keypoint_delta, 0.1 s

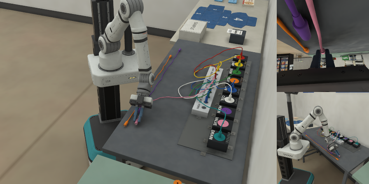R -4 966 1088, -22 58 -78, 96 0 -27, 12. Base. Camera 994, 0 59 81, 100 0 0

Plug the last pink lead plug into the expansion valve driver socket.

R512468494507508505484508510 B500500500
